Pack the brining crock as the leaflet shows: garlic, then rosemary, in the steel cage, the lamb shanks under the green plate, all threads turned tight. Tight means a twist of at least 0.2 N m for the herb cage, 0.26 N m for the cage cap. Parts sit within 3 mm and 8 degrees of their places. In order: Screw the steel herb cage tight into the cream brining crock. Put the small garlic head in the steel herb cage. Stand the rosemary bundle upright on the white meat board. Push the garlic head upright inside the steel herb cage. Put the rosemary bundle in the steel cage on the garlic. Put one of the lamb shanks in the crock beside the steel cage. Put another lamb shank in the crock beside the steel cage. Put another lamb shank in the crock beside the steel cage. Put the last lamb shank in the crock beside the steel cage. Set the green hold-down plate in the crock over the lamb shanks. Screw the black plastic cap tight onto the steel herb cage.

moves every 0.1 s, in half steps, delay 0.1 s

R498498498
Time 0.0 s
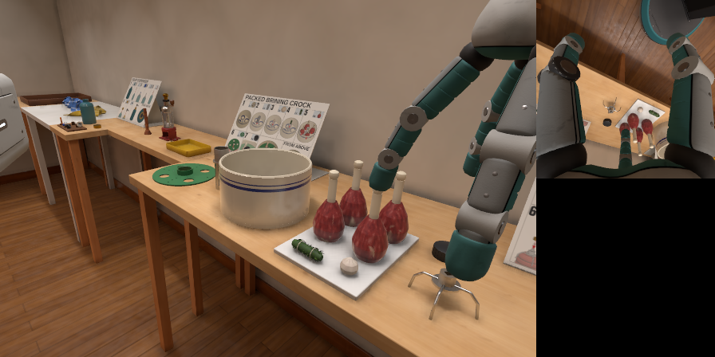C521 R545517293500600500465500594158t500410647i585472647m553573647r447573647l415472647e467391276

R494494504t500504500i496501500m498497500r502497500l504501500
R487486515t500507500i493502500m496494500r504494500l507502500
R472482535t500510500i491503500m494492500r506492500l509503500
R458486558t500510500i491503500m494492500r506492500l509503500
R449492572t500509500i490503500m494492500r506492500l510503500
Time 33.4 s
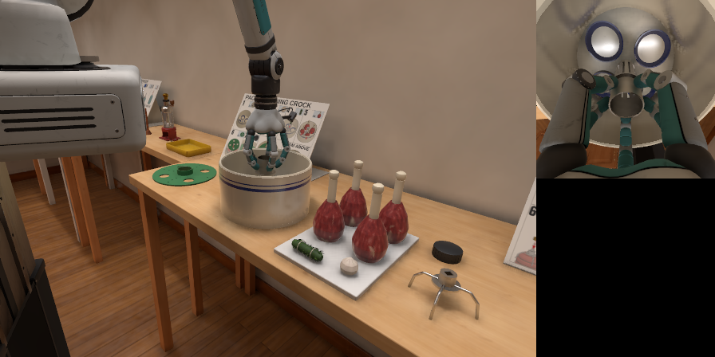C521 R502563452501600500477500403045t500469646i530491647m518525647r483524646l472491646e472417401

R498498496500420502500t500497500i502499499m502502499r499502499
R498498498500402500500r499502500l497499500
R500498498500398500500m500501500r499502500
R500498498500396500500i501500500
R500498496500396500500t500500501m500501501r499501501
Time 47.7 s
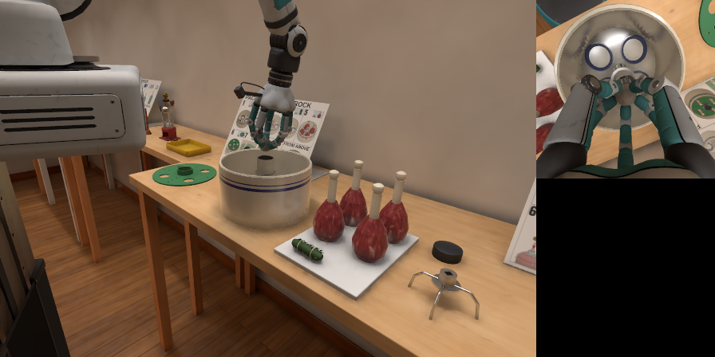C521 R503548451481598506552505585027t500479646i521493646m513517646r487518646l480493646e474410392

Rm496494497l507502497
hold
R500500498t500505498i493501497m496495497r504494496l506502497
R500506498t500503499i495501498m497496498r503496498l504501498
R502512498498500500500i496500498m498497499l503501499
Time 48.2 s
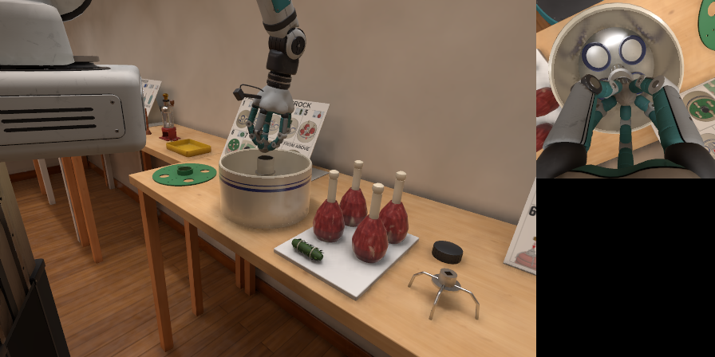C521 R503549452481598506551504586028t500478646i521493646m513517646r487518646l479493646e474411393

R502516496t500503499
R500516496t500503499m498498499r503497498l503501499
R498514496t500502499i496500499r502498499l502501499
R498512498i497500499m499499499
R498506498r501498499
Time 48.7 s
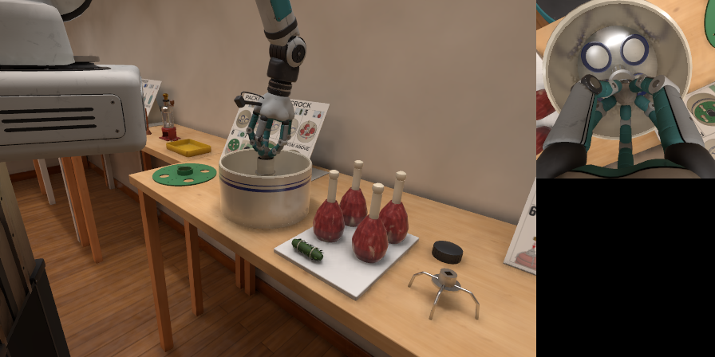C521 R503554451481598505551505586029t500478647i521493646m513517647r487518647l479493647e476413395

Rt500502499l501501499
Ri498500499
Rr501499499
Rt500501500m500499500l501500500
Ri499500500r500499500
Rt500499500i501500500m500501500r500500501l499500500
Rm500501500r500501500
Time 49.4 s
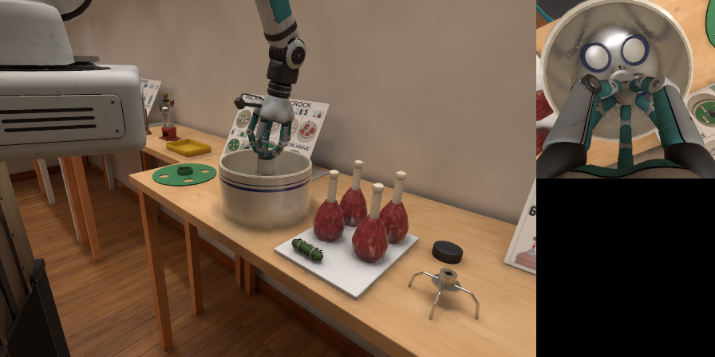C521 R503554452481598505551505586030t500477647i522493647m514518647r487519647l478493647e476414395

Rt500499500m501501500r499501500l499500500
Rt500497500i503499500m502502500r498502500l497499500
Rt500494500i506498500m504505500r496505500l494498500
Rt500491500i509497500m505508500r495507500l491497500
Rt500490500i510497500m506509500r494509500l489496500
